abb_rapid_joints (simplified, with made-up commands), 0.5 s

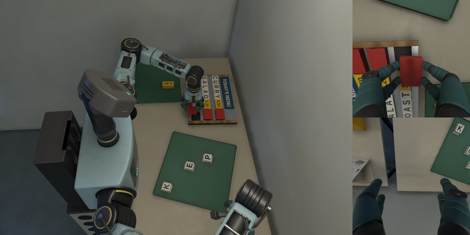R joints 121 60 -96 106 111 -106 -42, 427 -262 302, 0 0 -100, 0 100 0, 112, tips 19 -66 131, 19 66 131, -19 66 131, -19 -66 131. L joints 50 89 -61 118 84 -81 23, 379 389 70, -1 0 -100, -99 11 1, 38, tips 19 27 131, 19 -28 131, -19 -28 131, -19 27 131. Torso joints 683. Base. Camera 225 -491 1162, 5 60 -80, 100 -8 0
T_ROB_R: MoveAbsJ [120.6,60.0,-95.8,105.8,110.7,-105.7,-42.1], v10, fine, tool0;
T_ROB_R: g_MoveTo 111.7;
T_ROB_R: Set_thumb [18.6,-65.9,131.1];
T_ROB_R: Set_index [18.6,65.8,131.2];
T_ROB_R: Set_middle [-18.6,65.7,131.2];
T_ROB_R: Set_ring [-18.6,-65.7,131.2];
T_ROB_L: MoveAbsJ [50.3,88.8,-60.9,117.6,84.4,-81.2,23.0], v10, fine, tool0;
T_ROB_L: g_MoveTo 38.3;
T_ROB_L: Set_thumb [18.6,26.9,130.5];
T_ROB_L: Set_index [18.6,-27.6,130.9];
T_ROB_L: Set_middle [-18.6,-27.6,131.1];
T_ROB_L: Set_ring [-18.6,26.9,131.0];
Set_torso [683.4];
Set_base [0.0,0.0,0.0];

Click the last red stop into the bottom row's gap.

T_ROB_R: Set_thumb [18.6,-65.8,131.2];
T_ROB_R: Set_index [18.6,65.7,131.2];
T_ROB_L: MoveAbsJ [50.0,82.8,-61.1,114.6,81.2,-81.9,27.9], v60, fine, tool0;
T_ROB_L: g_MoveTo 23.5;
T_ROB_L: Set_thumb [18.6,15.0,127.4];
T_ROB_L: Set_index [18.6,-8.2,124.9];
T_ROB_L: Set_middle [-18.6,-8.1,125.1];
T_ROB_L: Set_ring [-18.6,8.1,125.1];
